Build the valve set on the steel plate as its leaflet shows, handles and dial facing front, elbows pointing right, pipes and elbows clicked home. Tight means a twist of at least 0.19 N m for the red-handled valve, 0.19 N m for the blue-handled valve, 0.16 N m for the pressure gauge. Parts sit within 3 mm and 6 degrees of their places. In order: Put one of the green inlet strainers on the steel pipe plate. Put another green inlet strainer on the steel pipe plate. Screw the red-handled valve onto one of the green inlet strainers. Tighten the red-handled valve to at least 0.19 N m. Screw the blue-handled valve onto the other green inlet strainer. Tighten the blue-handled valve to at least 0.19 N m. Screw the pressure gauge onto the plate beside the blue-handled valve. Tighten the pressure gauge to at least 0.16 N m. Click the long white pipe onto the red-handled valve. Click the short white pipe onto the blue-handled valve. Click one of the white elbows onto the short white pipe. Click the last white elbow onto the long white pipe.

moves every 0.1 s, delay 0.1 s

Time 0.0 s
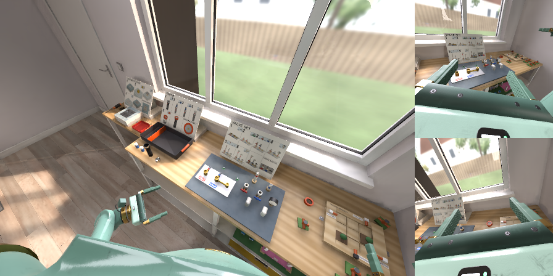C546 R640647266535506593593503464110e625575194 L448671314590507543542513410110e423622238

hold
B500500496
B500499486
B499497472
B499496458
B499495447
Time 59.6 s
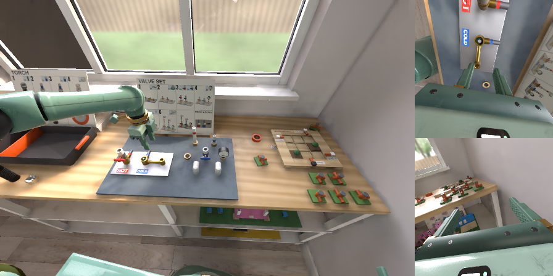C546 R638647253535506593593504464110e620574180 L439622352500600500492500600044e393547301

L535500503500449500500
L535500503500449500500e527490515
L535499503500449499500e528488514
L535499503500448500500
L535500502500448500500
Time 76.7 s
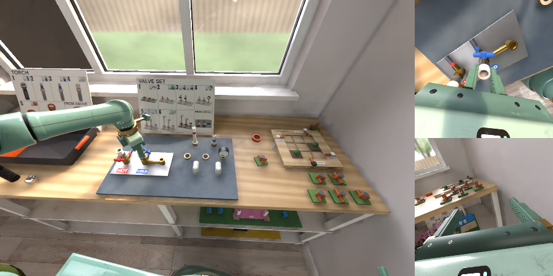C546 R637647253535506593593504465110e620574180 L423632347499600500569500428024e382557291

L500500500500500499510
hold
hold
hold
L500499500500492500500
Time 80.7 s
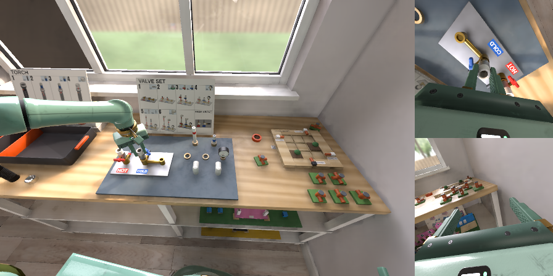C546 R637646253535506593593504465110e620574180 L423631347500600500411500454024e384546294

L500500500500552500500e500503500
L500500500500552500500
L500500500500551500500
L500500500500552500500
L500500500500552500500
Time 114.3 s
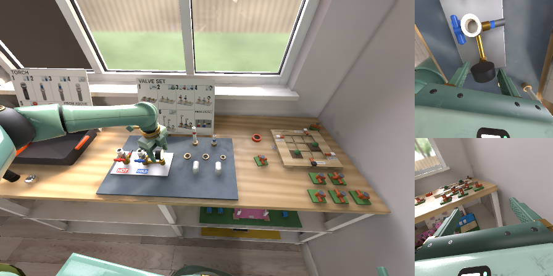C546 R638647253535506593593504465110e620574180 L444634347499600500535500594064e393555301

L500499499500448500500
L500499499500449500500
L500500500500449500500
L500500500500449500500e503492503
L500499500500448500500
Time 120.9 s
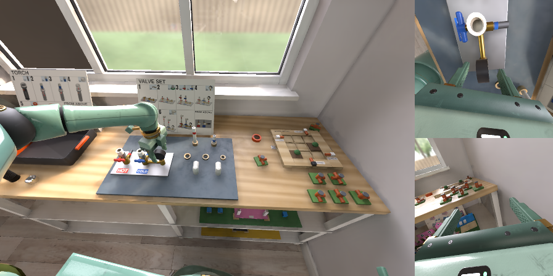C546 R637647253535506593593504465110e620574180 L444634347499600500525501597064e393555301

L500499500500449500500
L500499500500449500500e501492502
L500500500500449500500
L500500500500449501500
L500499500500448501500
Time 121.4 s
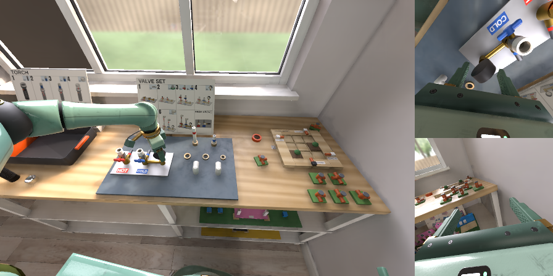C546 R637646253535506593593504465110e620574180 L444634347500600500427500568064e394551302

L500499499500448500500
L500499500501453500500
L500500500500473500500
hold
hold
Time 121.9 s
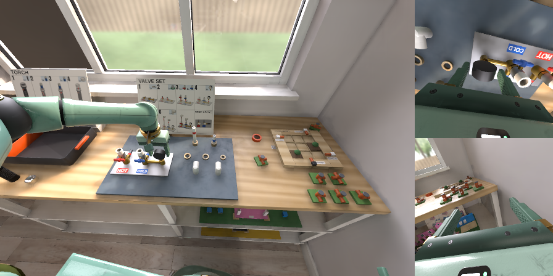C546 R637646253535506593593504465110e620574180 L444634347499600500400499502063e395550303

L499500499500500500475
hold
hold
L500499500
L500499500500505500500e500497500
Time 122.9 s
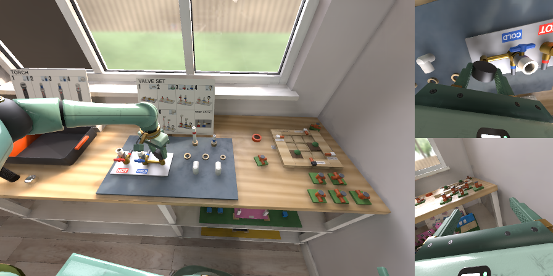C546 R637646253535506593593504465110e620574180 L444634346499600500415499552049e394551302

L499499500500551500500
L499499500500551500500e499503499
L499499501499551500500
L499500501499550500500
L498500501499551500500
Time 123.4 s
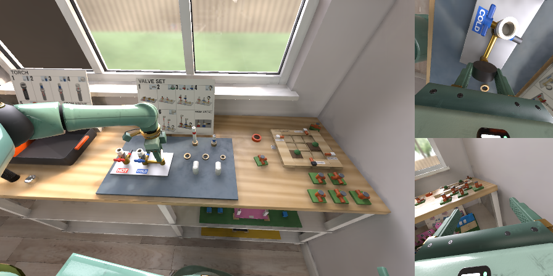C546 R637647253535506593593504465110e620574181 L444634346499600500505500600049e393555301

L498500501499551500500
L498500501499550500500e499501499
L498500502499551500500
L499500502499550500500
L499500502499544500500
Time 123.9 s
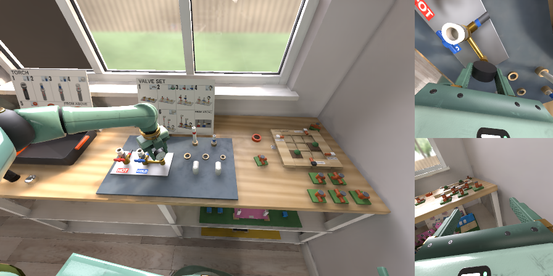C546 R637647253535506593593504465110e620574181 L444634346500600500585500552049e393557301

L499500502499538501500
L499500502500529501500
L499500502500519501500
L499500502500510501500
hold
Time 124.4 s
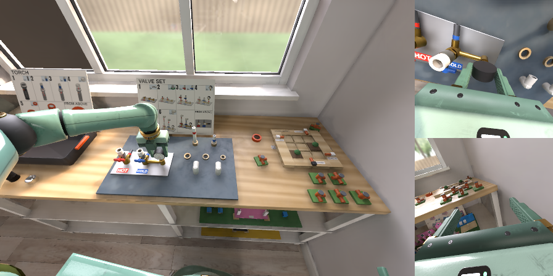C546 R637647253535506593593504465110e620574181 L444634346500600500600500500048e392559300

hold
L500500500500500500500
hold
hold
hold
L500500500500500500515
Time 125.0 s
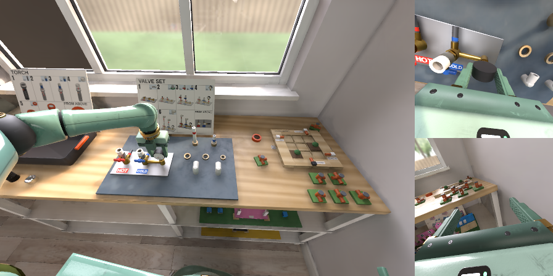C546 R637646253535506593593504465110e620574180 L444634346500600500600500499048e392559300

hold
hold
hold
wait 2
L502487503501501501500
L505475506503502501495
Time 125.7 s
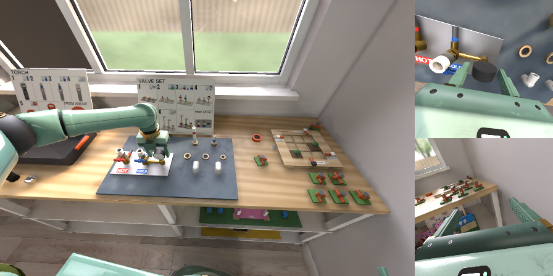C546 R637646253535506593593504465110e620574180 L444634346500600500600500499063e392559300

L515469512507504500500
L526469520512506499489
L535478527516508498500
L542488531519509497494
L544496533520510497500
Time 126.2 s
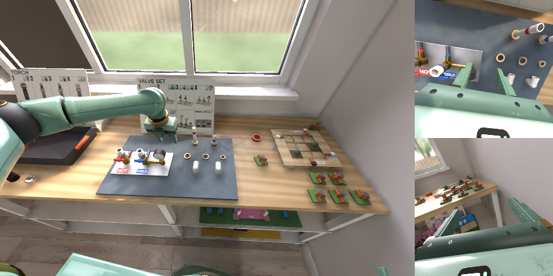C546 R637647253535506593593504465110e620574180 L457620357502598521599500488046e396554303

L543500532520510496496
L538505530518508496500
L531509526514507496500
L521512521510505497500
L511512514505502498500
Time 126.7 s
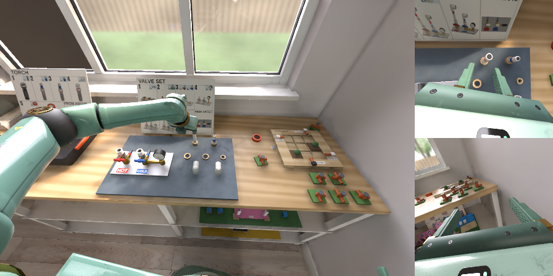C546 R637647253535506593593504465110e620574180 L477622374513586549596501473042e410562309

L504508506
hold
L499501500501500500500
hold
hold
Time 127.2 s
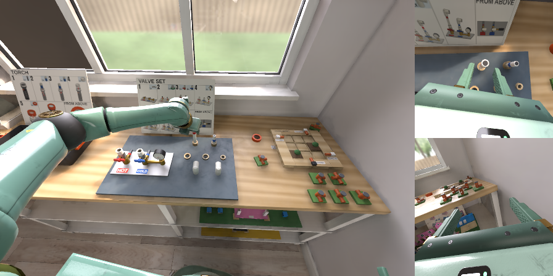C546 R637646253535506593593504465110e620574180 L478624376514585550596501472042e412564309

L501506503
L502512507
L502515509
L502515509
L502514507
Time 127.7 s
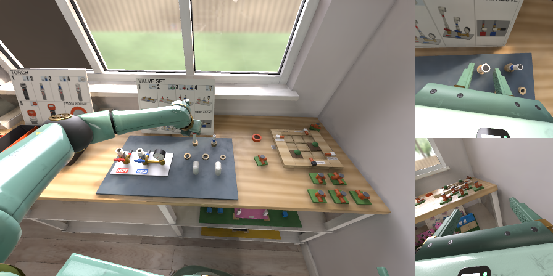C546 R637647253535506593593504465110e620574180 L479630379514585550596501472042e414566309

L502511505
L501505503
hold
hold
L500499500500500499465
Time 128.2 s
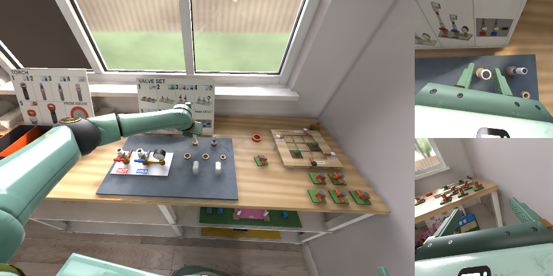C546 R637646253535506593593504465110e620574180 L480634381514585550596501472042e418569310

hold
hold
hold
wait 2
L500491499
L498482499e495487502
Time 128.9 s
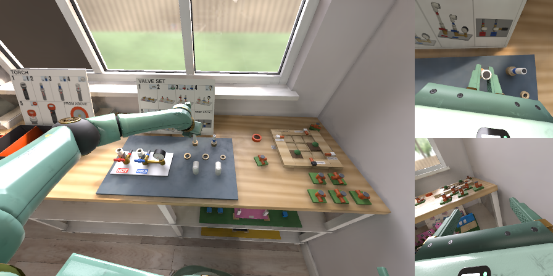C546 R637646253535506593593504465110e620574180 L480633381515585550596500472015e417568310

L492476497500498500500
L484476493500496500500
L470477489500494500500
L458479485499491500500
L452481482499490500500
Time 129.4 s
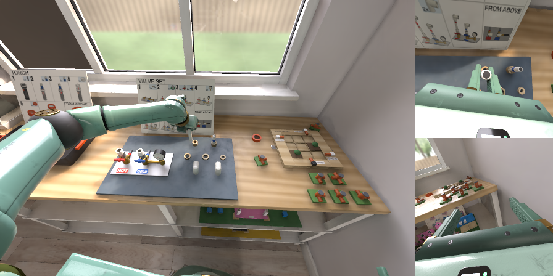C546 R637647253535506593593504465110e620574180 L470621378511585552598500479015e404561307

L450483481499489501500
L449483481500489501500
L450484482500489500500
L449485481499489500500
L449485481499489500500
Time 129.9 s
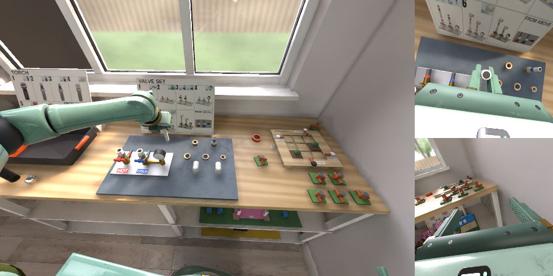C546 R637647253535506593593504465110e620574180 L446613368502585553600500497015e388556296

L450484481499489500500
L450484481499489501500
L449485481500489501500
L449487481500489500500
L453492482499489500500
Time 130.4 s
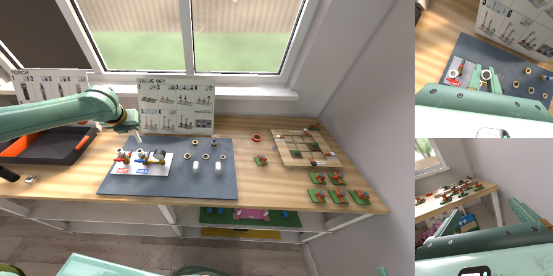C546 R637647253535506593593504465110e620574180 L419605357491585552598500518015e372550279

L459498485500491500500
L472506490500494500500
L484511494500496501500
L493509497
hold
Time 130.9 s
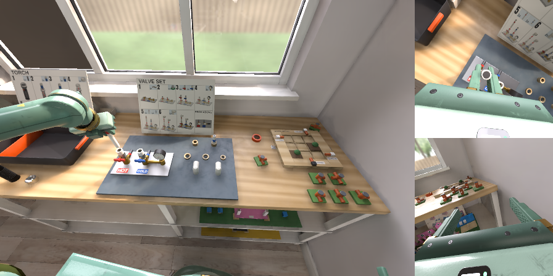C546 R638647253535506593593504465110e620574180 L401605350483585550595500531015e366549266

hold
hold
L500501500
L500503500
L500505500
L500506500
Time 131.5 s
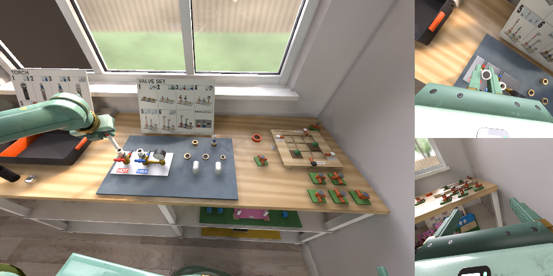C546 R637647253535506593593504465110e620574180 L400607350483585550595500532015e365549266

L500505500
L500505500
L500505500
L500505500
L500505499
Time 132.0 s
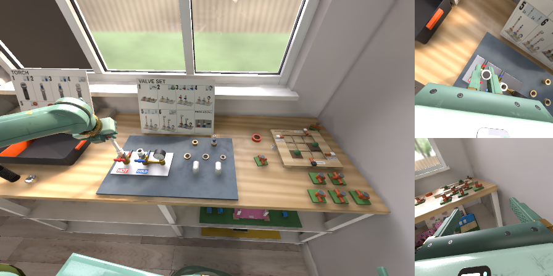C546 R637647253535506593593504465110e620574180 L400610350483585550595500532015e366550267

L500507500499500499500
L499507500
L499505500500500500500
L500503499
hold
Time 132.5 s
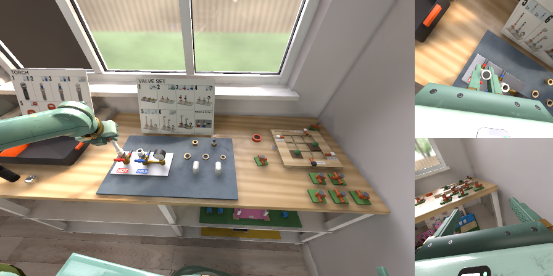C546 R638647253535506593593504465110e620574180 L400613350484586549595500532015e366550267

hold
hold
L500502500
L500505500
L500506500
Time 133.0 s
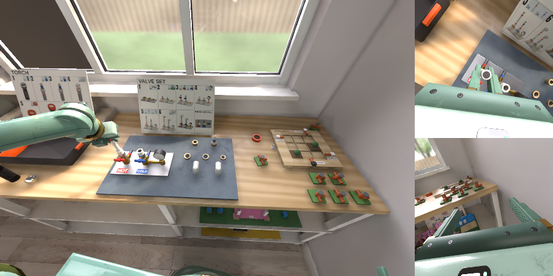C546 R637647253535506593593504465110e620574180 L400614350483585549595500532015e366551267

L500507500
L499508500
L499509500
L499509500
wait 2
L499506500
L499504500
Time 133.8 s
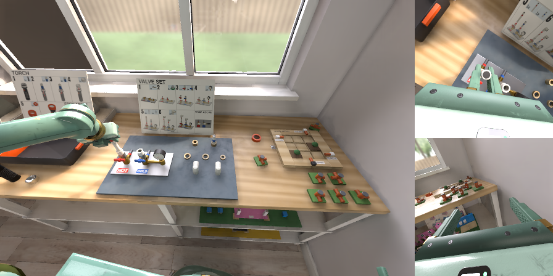C546 R637647253535506593593504465110e620574181 L400614350483585550595500532015e366551268

L499501500
L500499500
L500498500
hold
hold
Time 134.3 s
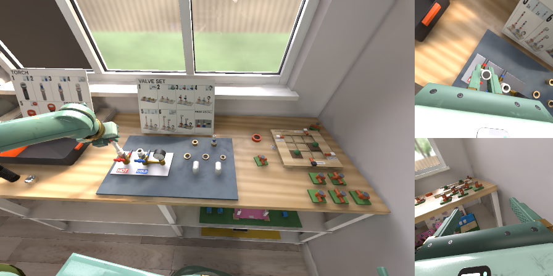C546 R638647253535506593593504465110e620574180 L400614350483585549595500532015e366551267

L500498500500500500521
hold
hold
hold
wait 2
L501493495
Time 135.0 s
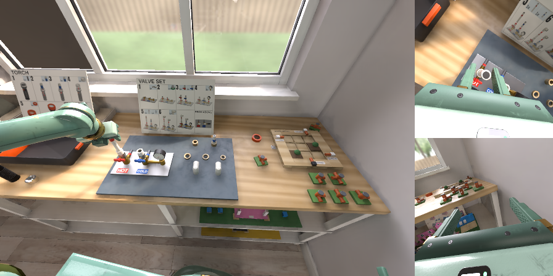C546 R638647253535506593593504465110e620574180 L400614350483585549595500532036e366551267

L503485491
L505476486
L508469482500501500500
L513463479500502500500
L519461479500503500500
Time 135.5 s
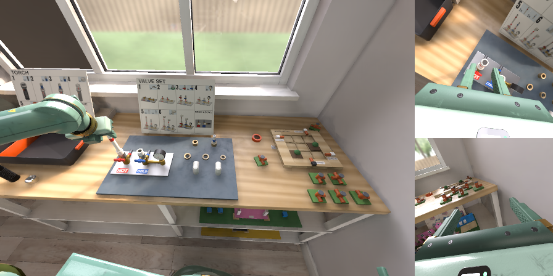C546 R638647253535506593593504465110e620574180 L404600342484585550595500530036e364547261

L530466484499505500500
L540476491499507500500
L546492501500509500500e513499532
L548506510500510500500e519500539
L548515516500511500500
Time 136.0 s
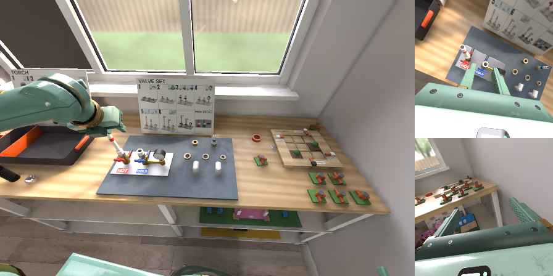C546 R637647253535506593593504464110e620574180 L425591339491585552599500517036e369546273

L547519518500511500503
L545520517500511500500
L545519517500511499500
L545520517500510499500
L546520517501510499500
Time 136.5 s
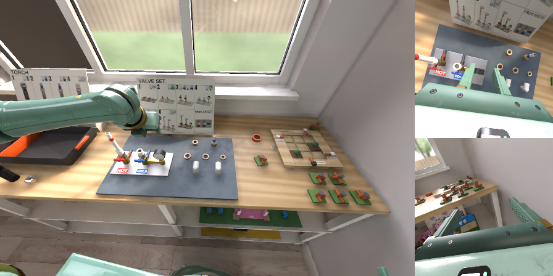C546 R637646253535506593593504464110e620574180 L448600349500585552600500499039e380550290

L546520518501511499500
L546520517501511499500
L546520517501511500500
L545520517501511500503
L544520517500511499500
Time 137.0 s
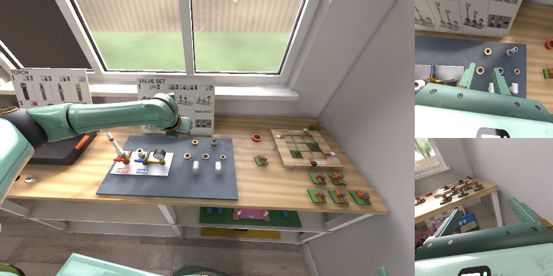C546 R637646253535506593593504464110e620574180 L473611359510585552598501479039e398558304

L544521518500510499500
L543523518501510499500
L540524518501509499500
L533526518501507499500
L526526518501505499500
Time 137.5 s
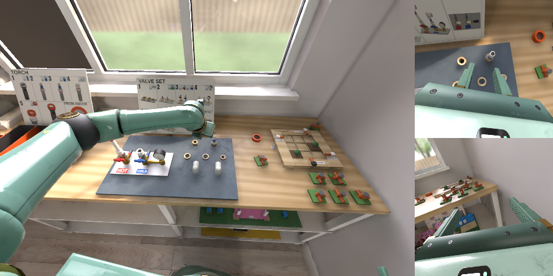C546 R637646253535506593593504464110e620574180 L496624369520585549592500462042e419566311

L517523514501503499500
L510517510501502500500
L504510505
hold
hold
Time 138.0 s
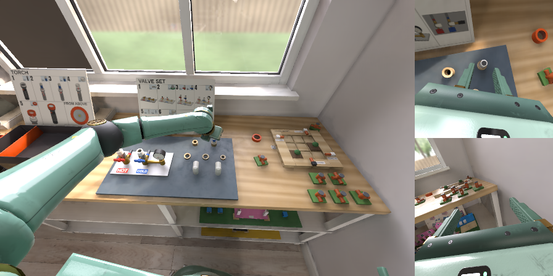C546 R637647253535506593593504465110e620574180 L503633375522585548591501458042e431572311

hold
L501506504
L502513508
L503516509
L504515508500500499500
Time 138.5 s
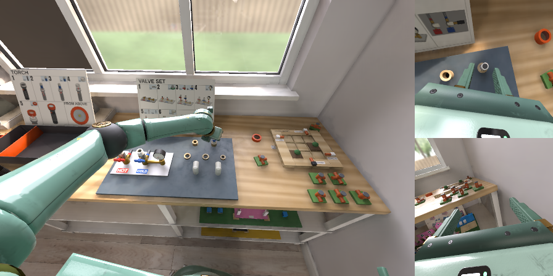C546 R637647253535506593593504465110e620574180 L503637378522585548591501457042e433573311

L503513507
L502510506
L501506503
hold
hold
